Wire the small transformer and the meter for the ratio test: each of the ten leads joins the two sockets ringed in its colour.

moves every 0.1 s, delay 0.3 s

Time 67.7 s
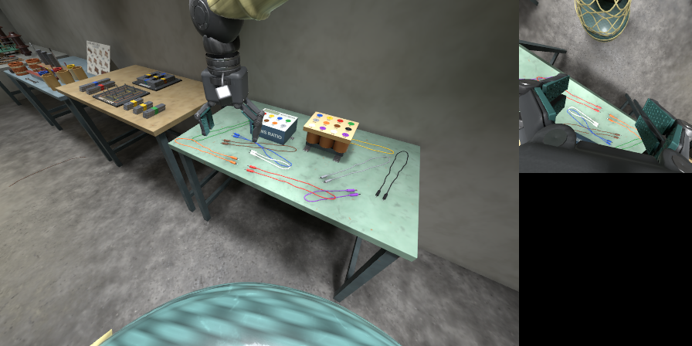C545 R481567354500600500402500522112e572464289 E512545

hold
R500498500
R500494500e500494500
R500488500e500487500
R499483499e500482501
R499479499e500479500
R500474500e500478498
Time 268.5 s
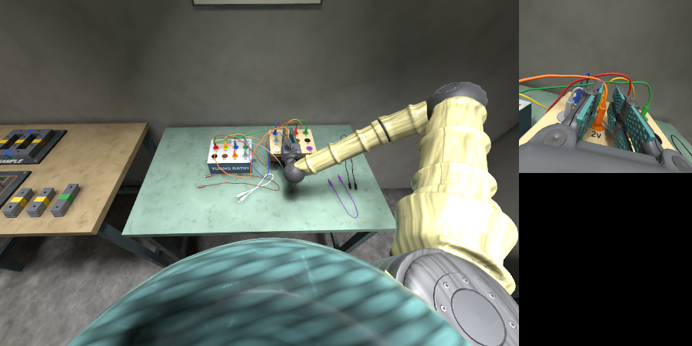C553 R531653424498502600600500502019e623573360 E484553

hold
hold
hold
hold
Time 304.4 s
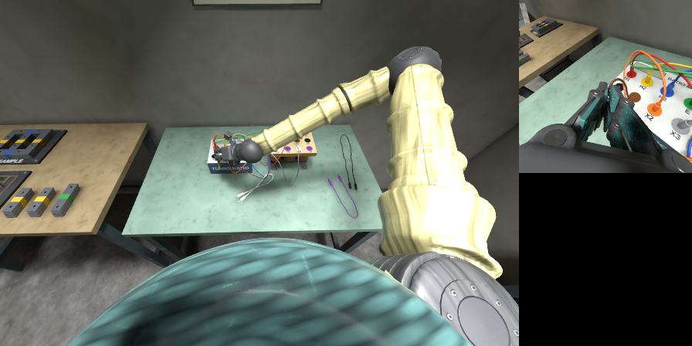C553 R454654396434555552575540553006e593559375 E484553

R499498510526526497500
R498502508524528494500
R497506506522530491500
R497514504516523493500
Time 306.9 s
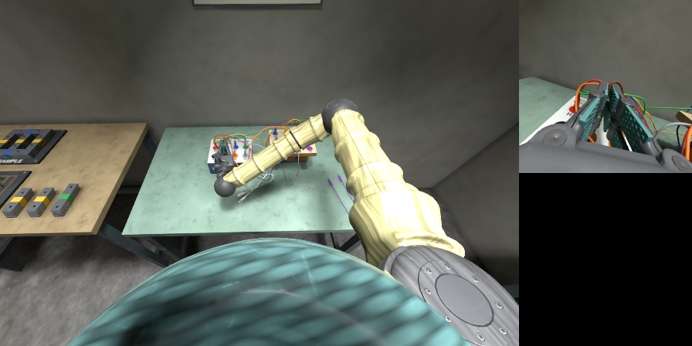C553 R456661414488500599599499512006e562596381 E484553

R493500492
R489500489
R487500486
R488499487
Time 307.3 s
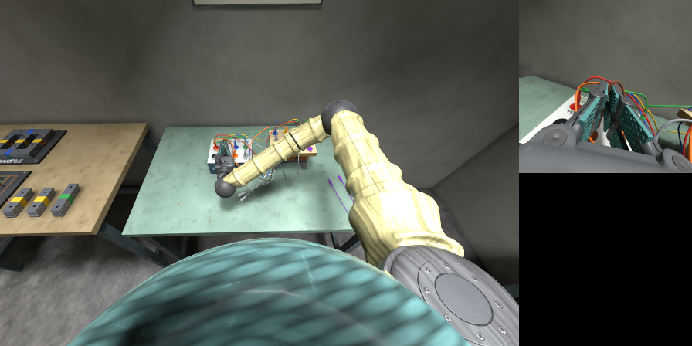C553 R455662413488500599599499512006e561597381 E484553

R490499490
R496498495
R501496501
R507495508
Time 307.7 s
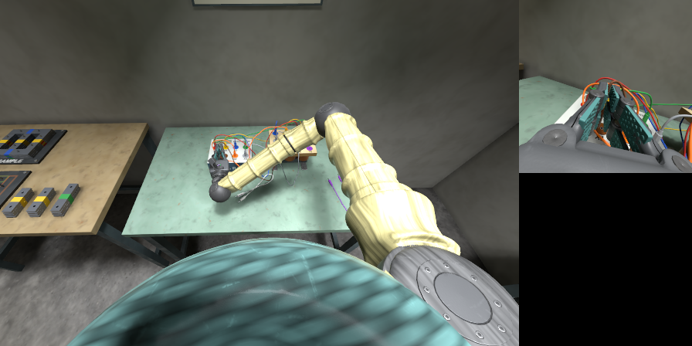C553 R451662408487501599599499513006e557599381 E484553

R512495513
R511497512
R507499508
R503500503
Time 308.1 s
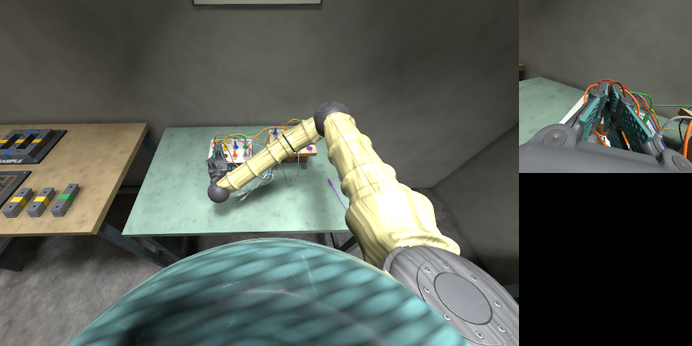C553 R451661408488500599599499512006e557599381 E484553

R501499501
hold
hold
hold
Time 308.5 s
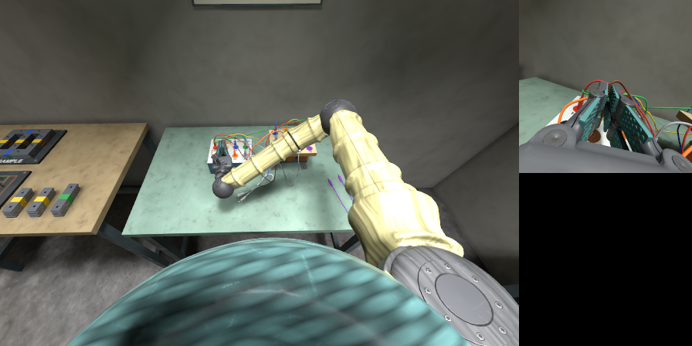C553 R454660412487500599599499513006e561597381 E484553

hold
R500503499
R500506499
R500505500
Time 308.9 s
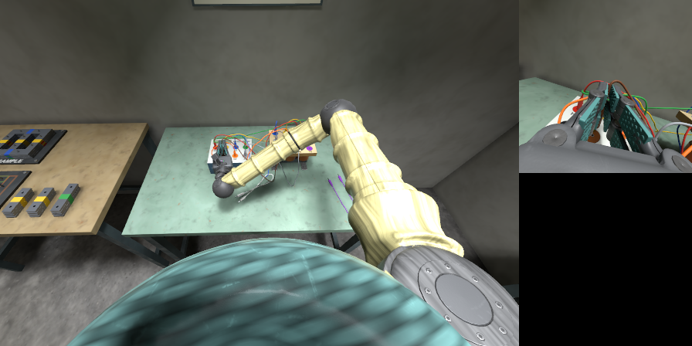C553 R454660412488500599599499512006e561597381 E484553

R499504500
R499504500
R500504500
R500503499
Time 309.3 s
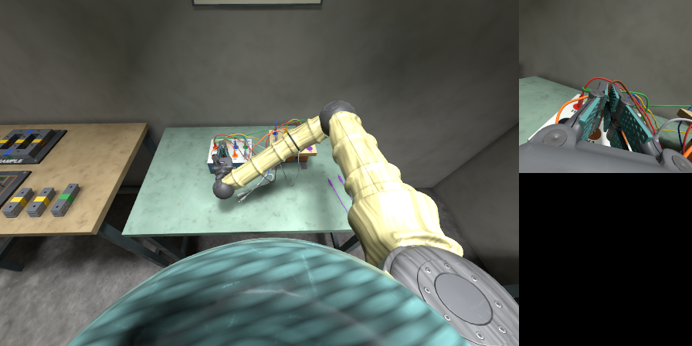C553 R454662412488500599599499512006e561598381 E484553

Re497500500
hold
hold
R500504500
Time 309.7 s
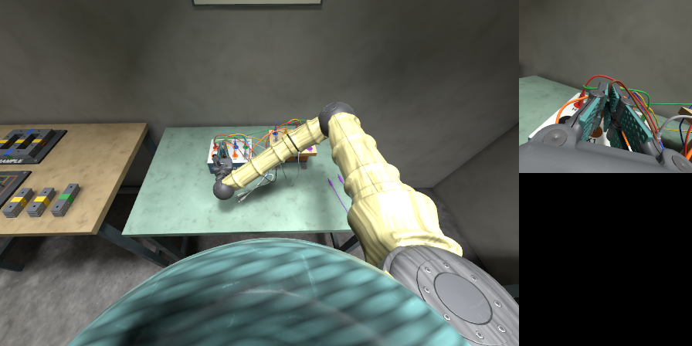C553 R454663412488500599599500512006e560599380 E484553

R500507500
R500509500499500500500
R500510500498500500500
R500511500497500499500
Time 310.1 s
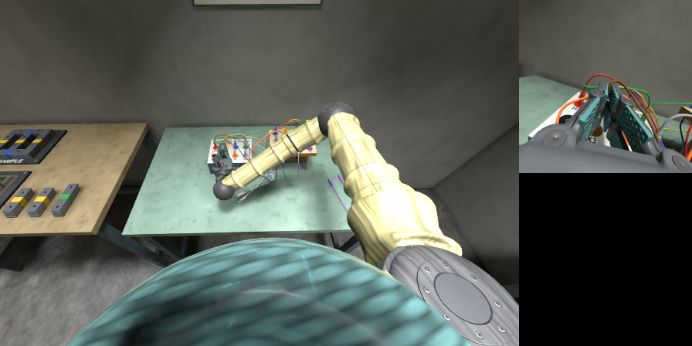C552 R454664412488500599599500512006e560599381 E484553

R500510500497500499500
R500511499
hold
hold
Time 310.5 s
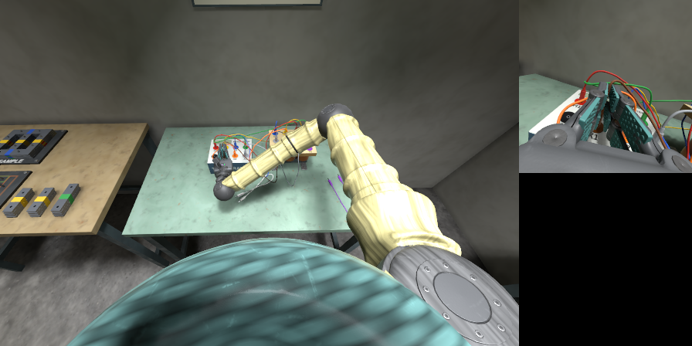C552 R454666413488501599599500512006e559600381 E484553

R501505500498500500500
R501500500499500500500
R501499500
R500499500500500500500
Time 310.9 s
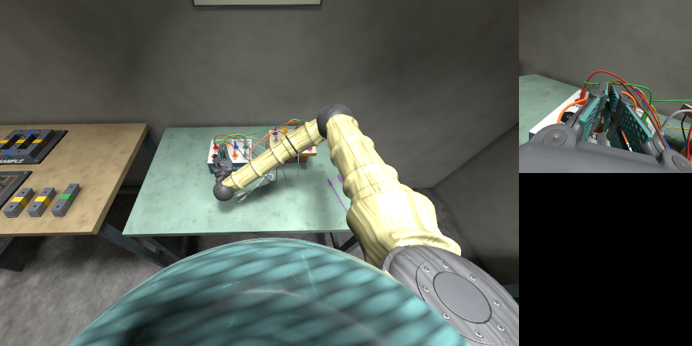C552 R454666413488500599599500512006e559601381 E484553

hold
hold
R500499500501500499512
hold
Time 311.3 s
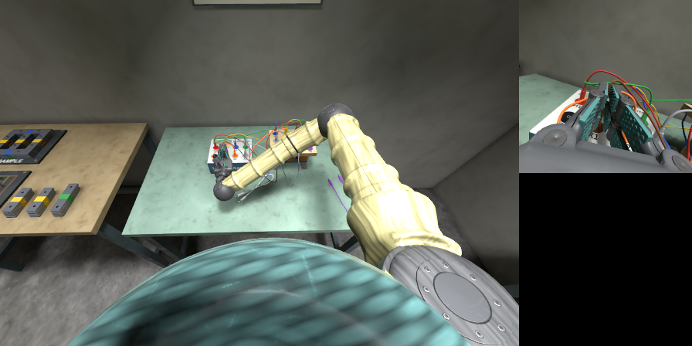C553 R454666412488501599599500512006e560600380 E484553

hold
hold
R500500495
R501500488
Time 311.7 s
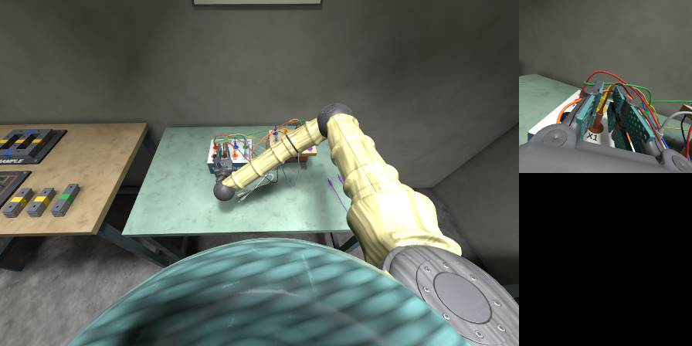C553 R454666412488500599599499512018e559600380 E484553

R503497476
R504494462
R509490460
R516488470
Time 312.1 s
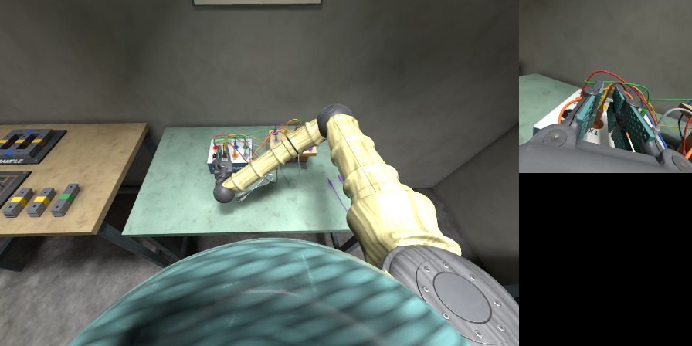C553 R455665407487500599599499513018e559601380 E484553

R527491482495497500500e530486500
R541500490486491499500e557474496
R551506494481488498504e578466490
R553508496479488498500e583464482
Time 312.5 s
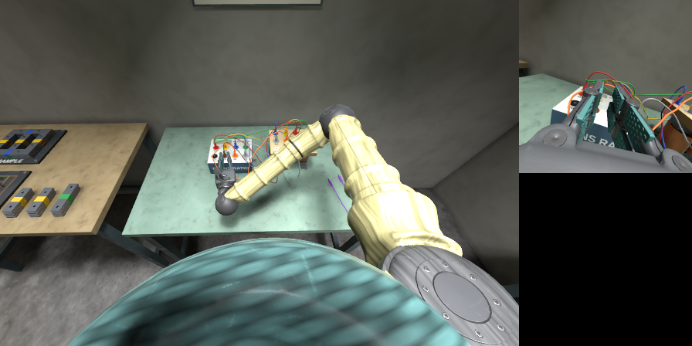C552 R460661394487501599599499513018e562601380 E484553

R553510497479489497508e584463475
R555510497479490496500e581460468
R558511496478492496505
R561510496478495496500
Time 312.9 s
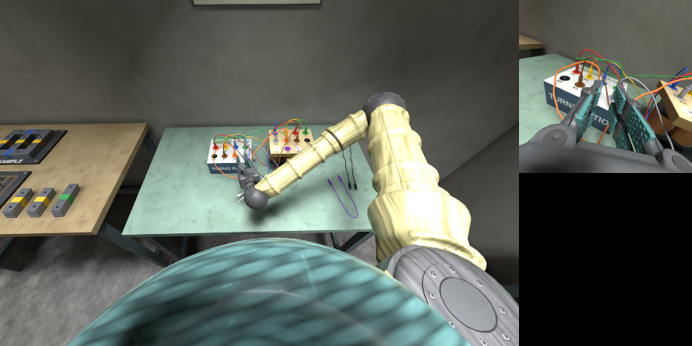C553 R484665391469532590595503531026e599584373 E484553

R564510497478497494504
R563509497479499494500
R561508497481501494504
R561508497481503494500
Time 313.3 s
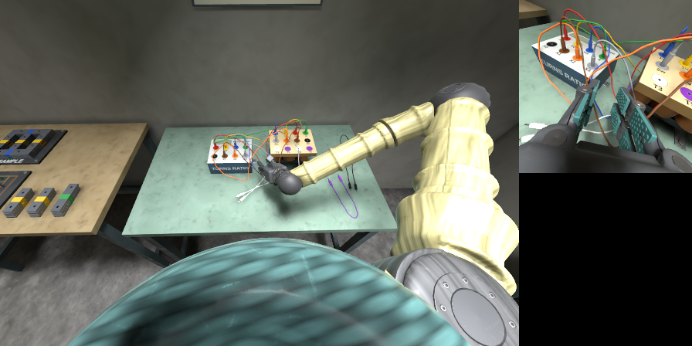C553 R507669389465557574592508537035e624573359 E484553

R561508498482506494504e539488455
R561507499482508494500e535495456
R563507498481509494500e528495460
R564507499481511494500e523497464
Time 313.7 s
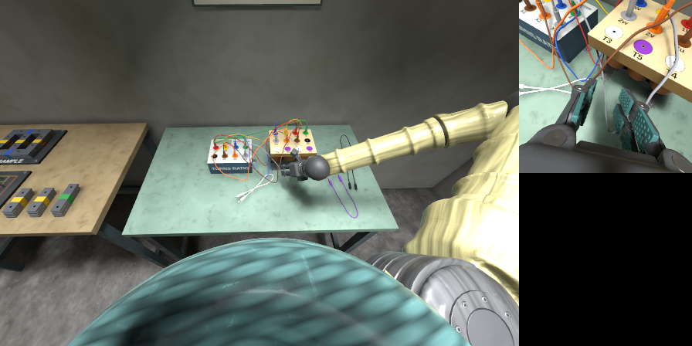C553 R537673387474580554594510531044e650561334 E484553

R563507500482513494500e519504468
R564507501481514494500e517508471
R564507502481515494500e514509476
R564508504481515495500e508510484
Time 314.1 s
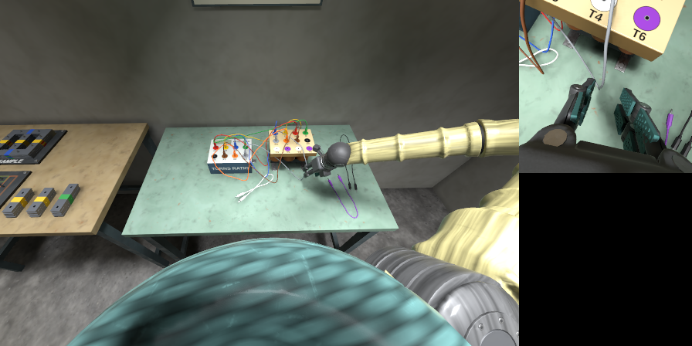C553 R561676387485592536598509516044e659560320 E484553

R563509506482515495500e505508490
R561510508486512496500
R558511510492507498500
R545513507496503499500
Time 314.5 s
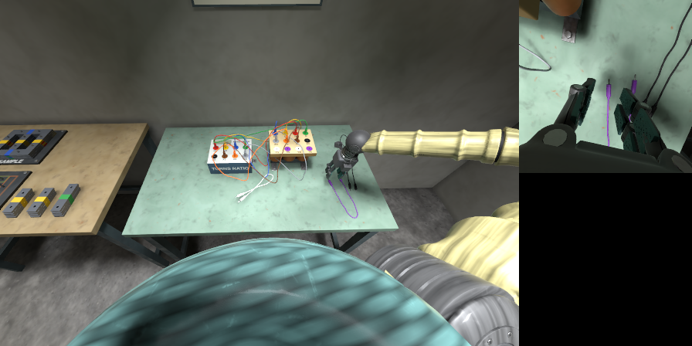C553 R592680388498600507599503490044e667566307 E484553

R527513504
R512512503
R502510501
R498505499
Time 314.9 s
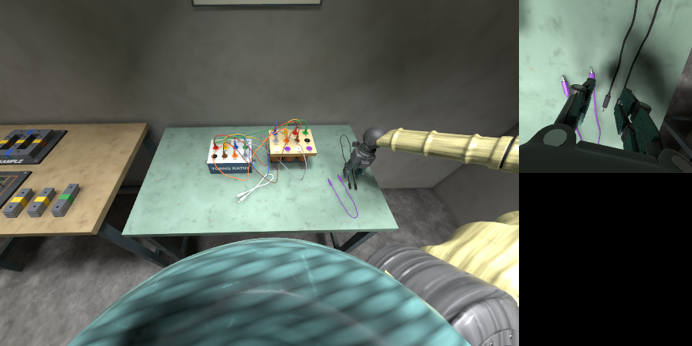C552 R610685391499600499599501484044e668571302 E484553

R497501499
hold
hold
hold
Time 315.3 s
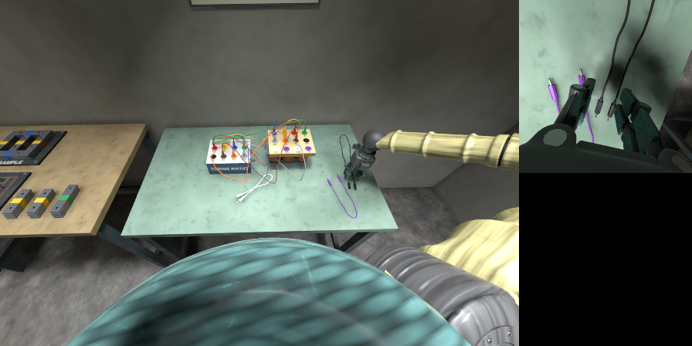C553 R610689390499600499599501484044e665569303 E484553

hold
hold
R498500499
hold
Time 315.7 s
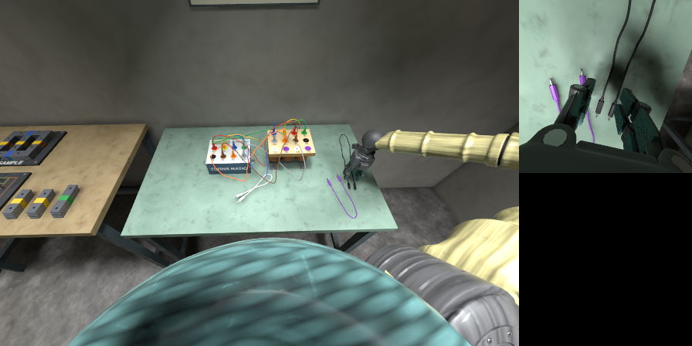C553 R609689390500600500599500484044e665569304 E484553

hold
hold
hold
R502506502500500500472
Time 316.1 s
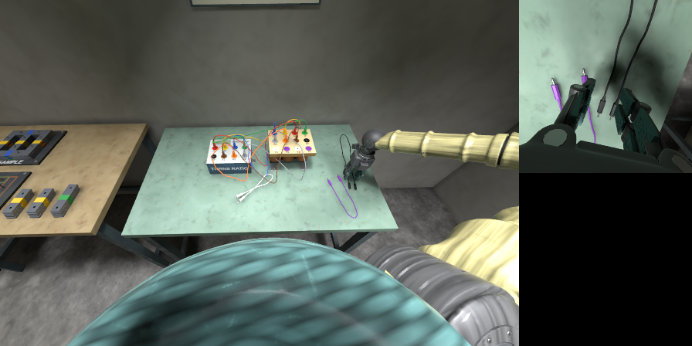C553 R610689391500600500599500484044e666569304 E484553

R503511504
R503513503
R501513502501499500500
R499512500
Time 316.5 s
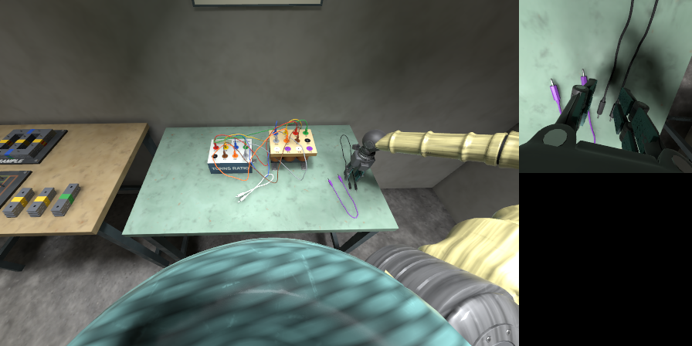C552 R612690392500600500599500484030e667568306 E484553

R498510499
R498508500
R499506500
R499504500500500500492
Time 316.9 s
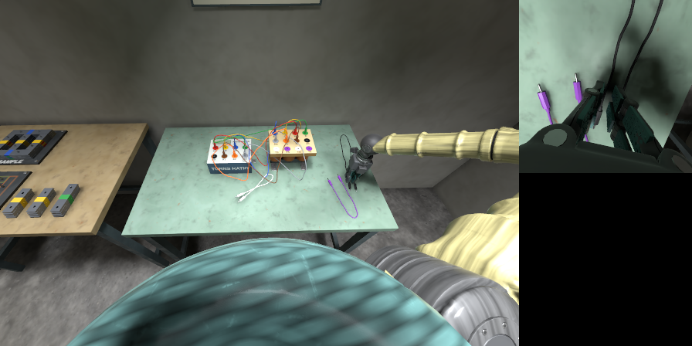C553 R612697392500600500599500485016e663565311 E484553

R499504500500500500492
R499504499500500500492
R501503499500501500493
hold
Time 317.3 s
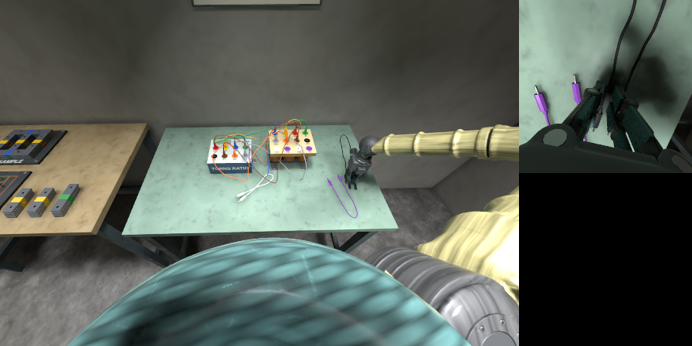C552 R612698393500600500599500485012e663564315 E484553

R500503499500500500500
hold
hold
R500497500
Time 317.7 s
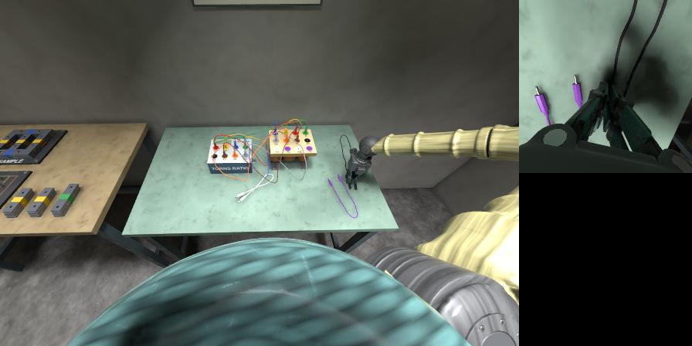C552 R612698393500600500599500484005e663564315 E484553

R499490501501500500500
R492478506502500500500
R484469513505501500500
R474463523512502500500
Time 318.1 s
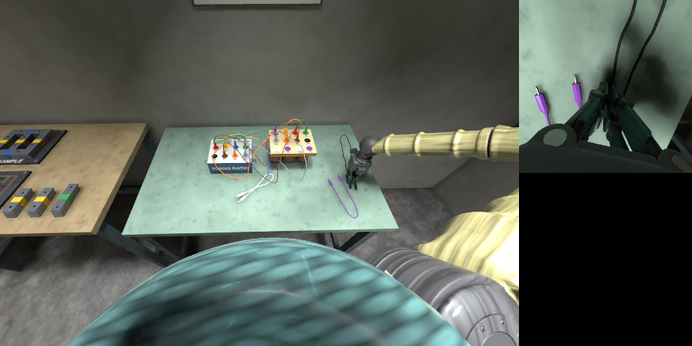C553 R612697392500600500599500484005e663564314 E484553

R467461530520503499500
R465459531524503498500
R465458530525502498500
R466456529526500498500
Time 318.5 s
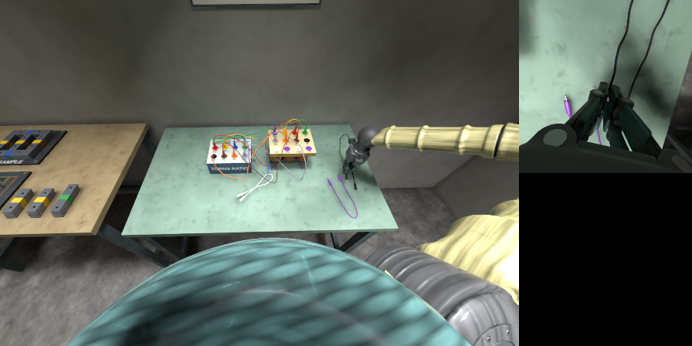C553 R601682402501598518598503482005e664564309 E484553

R468456526526499497500
R471453523527499496500
R474452520528498495500
R476451517529497495500
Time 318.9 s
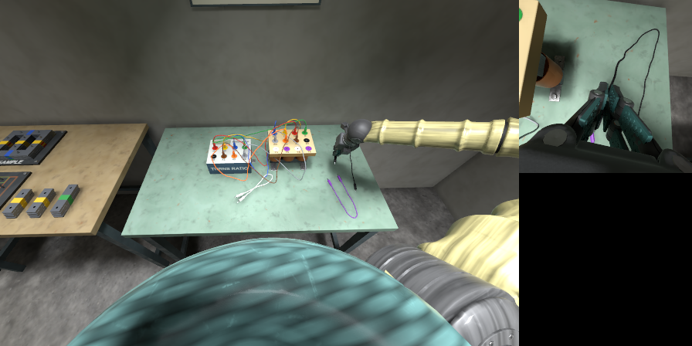C553 R587663415505585553598506482005e663562310 E484553

R478451514530496494500
R479456511531495494500
R476462508531494495500
R472473504531493496500
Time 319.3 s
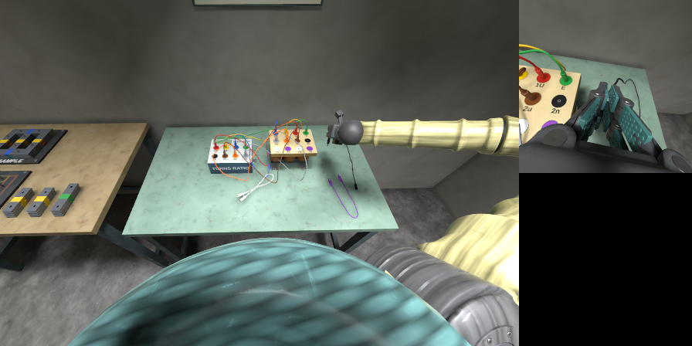C552 R579643422508559580599504487005e665562311 E484553

R470487501529494497500
R469507498522495498500
R471524496513496499500
R480531496507498500500
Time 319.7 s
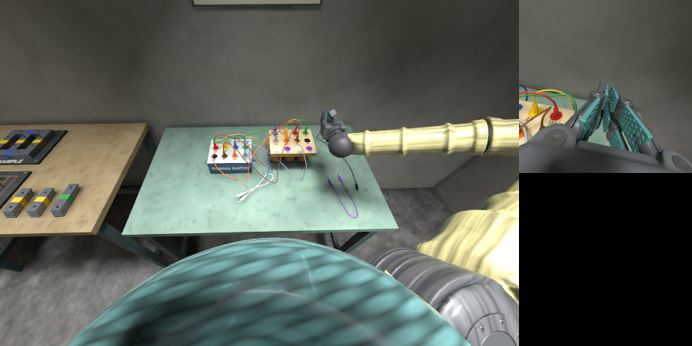C552 R566629425501513599600501498005e659561322 E484553

R491529498
R497523498
R499515499
R499507499
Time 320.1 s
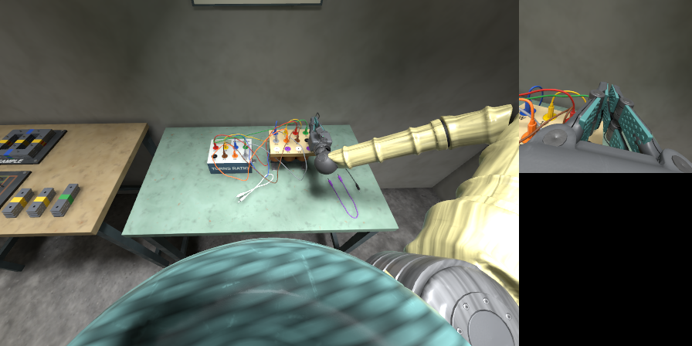C553 R558639424498500600600501502005e649562335 E484553

R500502500
hold
hold
hold
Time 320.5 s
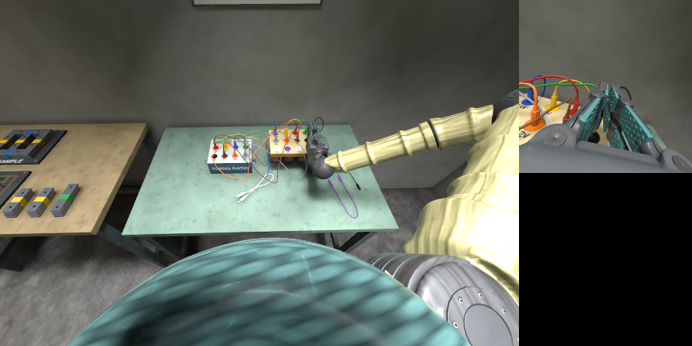C553 R557644424498500600600500502005e645564340 E484553

hold
R500499500
R501499500
hold
hold
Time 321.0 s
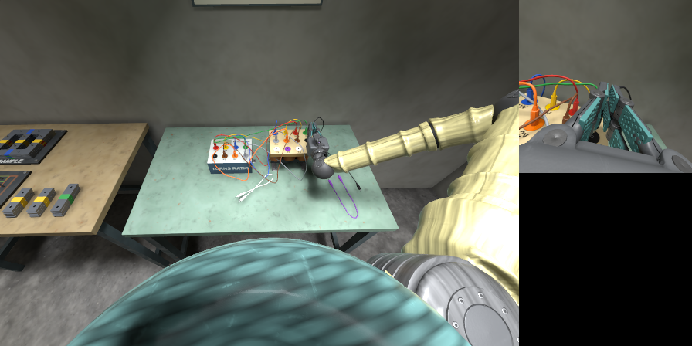C553 R557644424498501600600500502005e645564340 E484553

hold
R497504500500500499500
R496507499500500498500
R497506499
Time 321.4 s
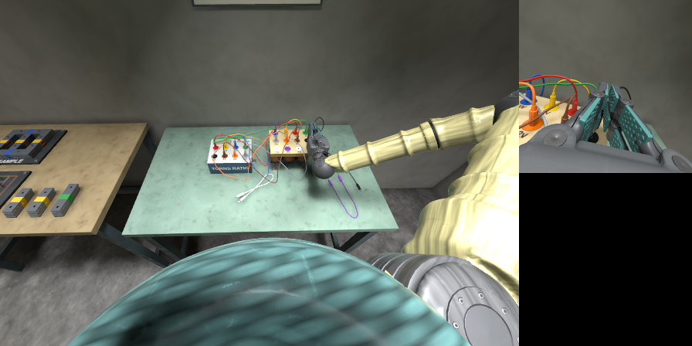C553 R558644424498501600600500502005e645564340 E484553

R499504500
R500504500
R499504499
hold
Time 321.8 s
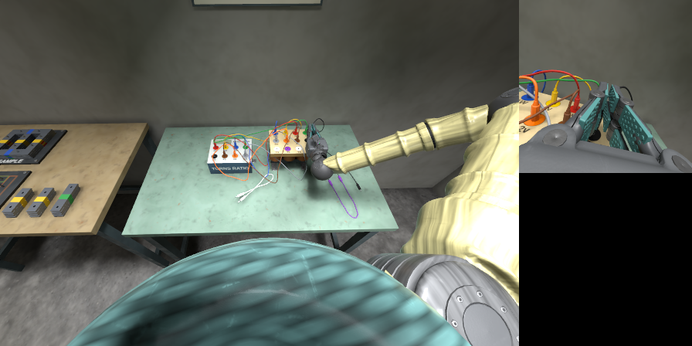C553 R557647424498501600600499502005e643565342 E484553

R499501500
hold
hold
R499504500
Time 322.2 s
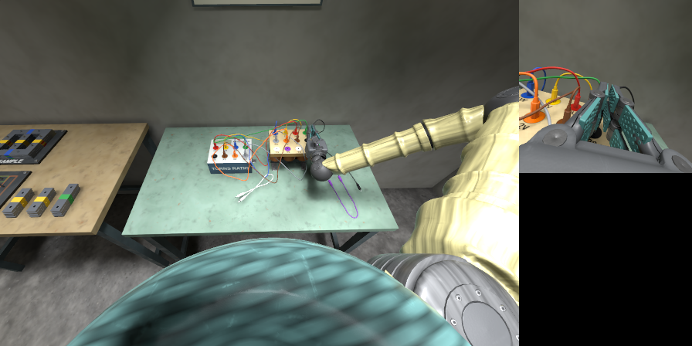C553 R557648424498500600600498502005e643565343 E484553

R499508500499500500500
R499510500
R500510500498500500500
R501512499496500500500
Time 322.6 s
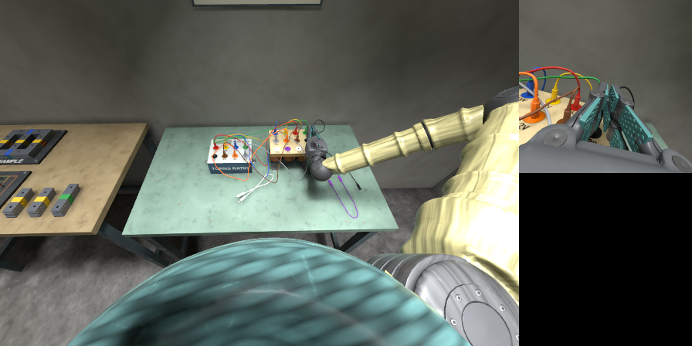C552 R557648424498500600600499502005e642565343 E484553

R501513500495500500500
R501512500
hold
hold
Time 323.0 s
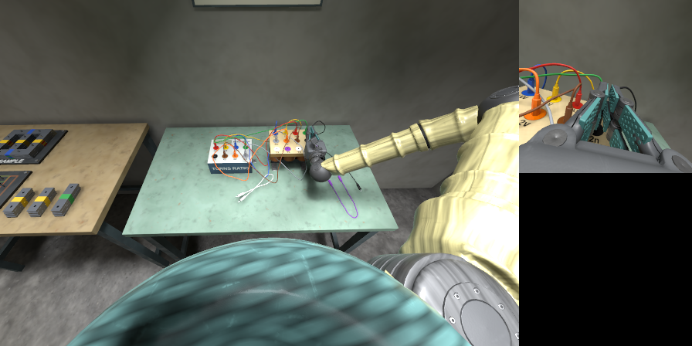C552 R557651425498501600600499502005e641566345 E484553

R501504500498500500500
R501500500500500500500
R500499500
R500499500
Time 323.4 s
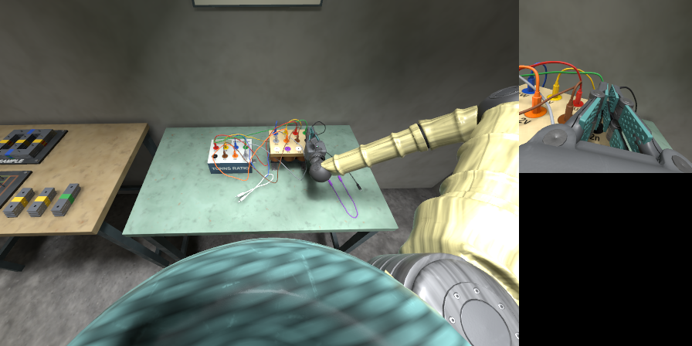C552 R557651425498501600600499502005e642566345 E484553

hold
hold
R500499500500500500512
hold
hold
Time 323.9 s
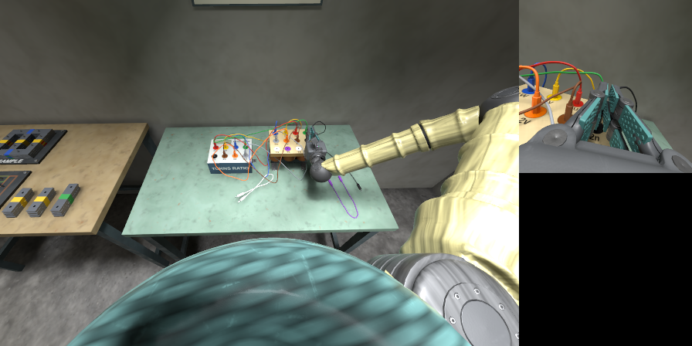C553 R557651424498501600600499502005e642566344 E484553

hold
R499499495
R499499488
R500497476
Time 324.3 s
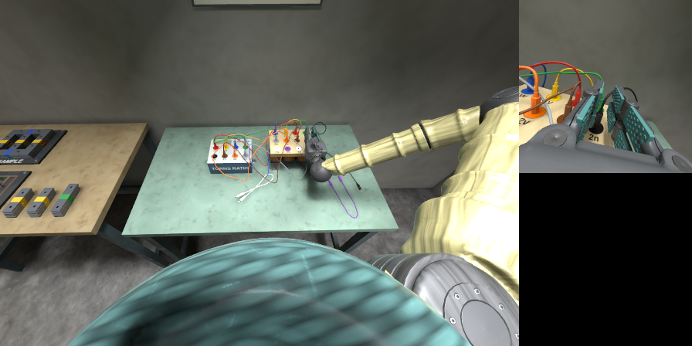C553 R557650424498501600600499502018e642566344 E484553

R501494462
R502488463
R504482477
R508479498496501498504e524498470
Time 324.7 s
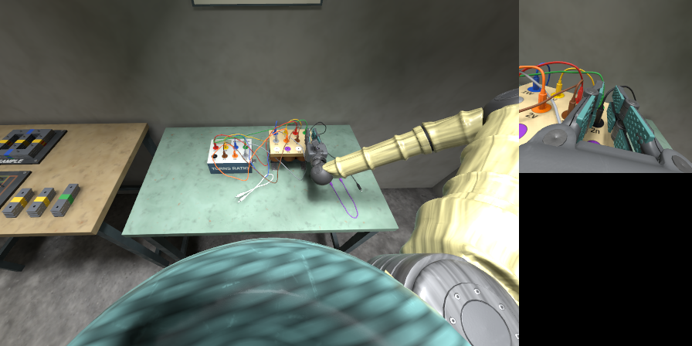C553 R557650416498502600600499502018e646567339 E484553

R514478520488502495500e533503456
R521481531482502493509e532506453
R526488532477501492500
R527498528474500491505
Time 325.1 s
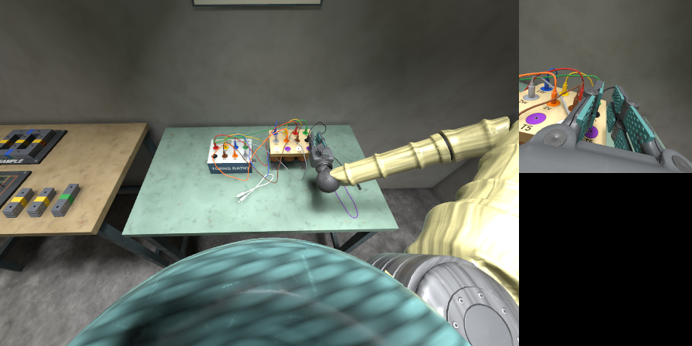C553 R559643409499504600600498501018e653567331 E484553

R527511519473499493500
R529524507472500495505
R533536495472500499500
R533543486471500501506
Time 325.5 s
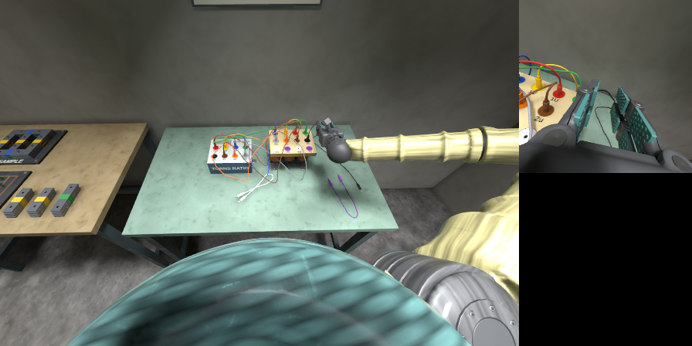C553 R571639423504540591599485503032e664566313 E484553

R533546479472500501500
R532544475473499501500
R534542470474499501500
R536537467474498501500
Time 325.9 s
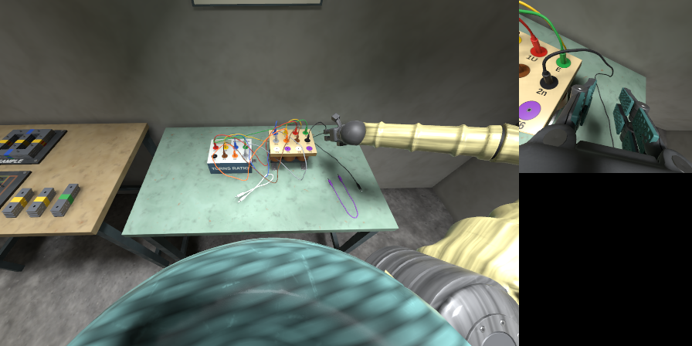C553 R585655420504574567599486509044e667568307 E484553

R538532465473497501500
R539528464473497500503
R539524464475497499503
R535521467479497499500
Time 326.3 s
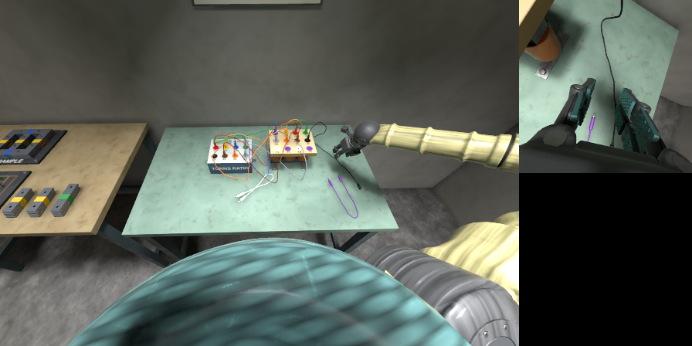C553 R601673407501594534598493516044e670574299 E484553

R524518477487498499500
R512514488
R504511495
R500509498
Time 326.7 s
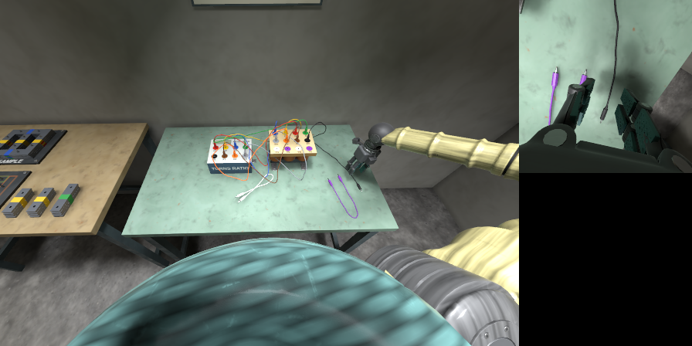C553 R615683394499600504598500521047e671577296 E484553

hold
hold
hold
hold
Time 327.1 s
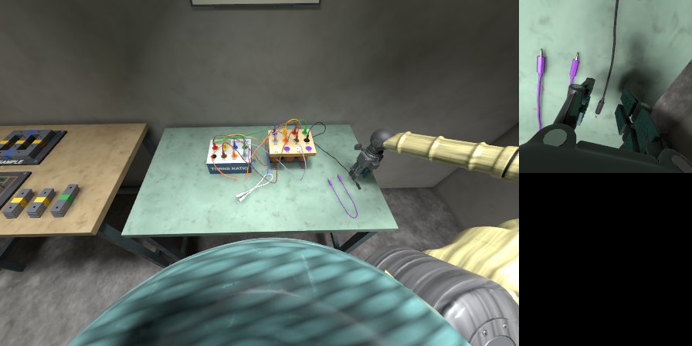C553 R617688391500600500598500522047e669576296 E484553

hold
hold
R497500499
R497500499
